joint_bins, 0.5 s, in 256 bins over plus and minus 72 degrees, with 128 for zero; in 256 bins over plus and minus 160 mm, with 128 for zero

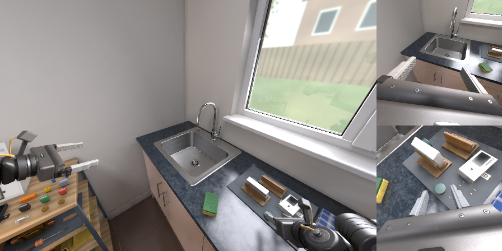R joints 88 66 -125 141 -23 -65 -57, 451 -326 71, 72 2 -70, 4 -100 1, 54. L joints 1 68 39 135 -65 -2 -91, 473 405 329, 83 -44 -35, -52 -83 -19, 110. Torso joints 813. Base. Camera 142 9 628, 89 6 -45, 7 -100 0

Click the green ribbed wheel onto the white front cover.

128 128 128 128 128 128 128 125 128 128 128 128 128 128 127 255 128 128 128 128
